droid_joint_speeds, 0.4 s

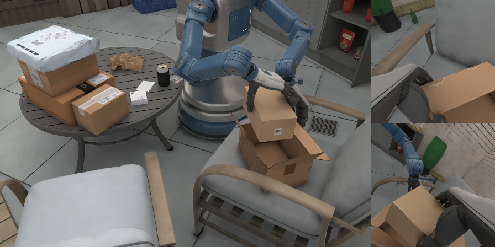R joints 69 48 -24 61 90 -103 -59, 802 -537 795, 5 8 -100, 39 91 9, 136, tips 28 2 179, 32 169 168, 7 153 178, -17 149 172, -41 151 144. L joints 77 -11 -84 60 54 -86 147, 803 -305 560, 15 -55 -82, -38 -80 46, 97, tips 21 -6 176, 30 -126 178, 6 -122 178, -18 -120 173, -40 -122 156. Torso joints 19. Camera 1398 -1426 1538, -61 48 -63, 65 76 -4

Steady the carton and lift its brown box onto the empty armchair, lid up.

[-0.33, 0.39, 0.23, 0.37, -0.02, 0.26, 0.49, 0.10, 0.000, 0.000, 0.000, 0.000, 0.000, 0.000, 0.000, 0.000, 0.000, 0.000, 0.000, 0.000, 0.000, 0.000, 0.000, 0.01, 0.04, 0.02, 0.07, 0.01, -0.04, 0.01, 0.10, 0.000, 0.021, 0.000, 0.000, -0.021, 0.000, 0.000, -0.026, 0.000, 0.000, -0.034, 0.000, 0.000, -0.033, -0.013, 0.000]
